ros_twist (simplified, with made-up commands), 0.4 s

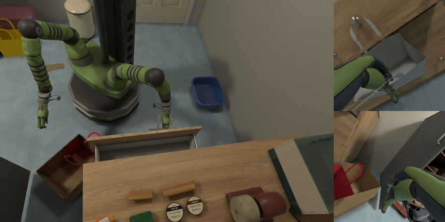R 595 28 429, 35 12 -93, 77 52 36, 32, tips 15 17 147, 23 64 144, 6 64 144. L 121 691 423, 28 27 -92, -65 -65 -39, 39, tips 15 -15 146, 23 -68 144, 6 -68 144. Camera 718 833 1783, -47 -14 -87, -56 81 17

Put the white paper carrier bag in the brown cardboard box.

right_twist: {linear: {x: 0.000, y: 0.000, z: 0.000}, angular: {x: 0.00, y: 0.00, z: 0.00}}
right_gripper: {position: 0.032}
right_thumb: {thumb_x: 0.000, thumb_y: 0.000, thumb_z: 0.000}
right_index: {index_x: 0.000, index_y: 0.000, index_z: 0.000}
right_middle: {middle_x: 0.000, middle_y: 0.000, middle_z: 0.000}
left_twist: {linear: {x: 0.000, y: 0.000, z: 0.000}, angular: {x: 0.00, y: 0.00, z: 0.00}}
left_gripper: {position: 0.024}
left_thumb: {thumb_x: 0.000, thumb_y: -0.017, thumb_z: 0.001}
left_index: {index_x: 0.000, index_y: 0.012, index_z: 0.000}
left_middle: {middle_x: 0.000, middle_y: 0.016, middle_z: 0.000}
